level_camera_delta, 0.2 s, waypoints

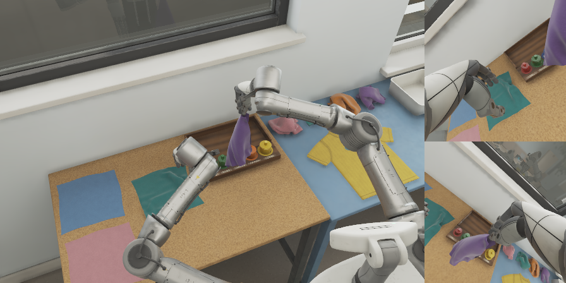R 95 939 1028, 0 100 0, -44 0 90, 0, tips 18 45 134, 24 56 136, 9 52 136, -11 51 132. L -104 1117 903, 2 100 -5, 38 -5 -92, 61, tips 12 -12 134, 25 -89 136, 6 -91 136, -11 -89 132. Base. Camera 1338, -1 73 68, 100 2 0

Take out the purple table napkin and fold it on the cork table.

R501506494500488501500t504535481i496479490m497488493 L500501498500500500495t501498500i500502500m500504500r500502500
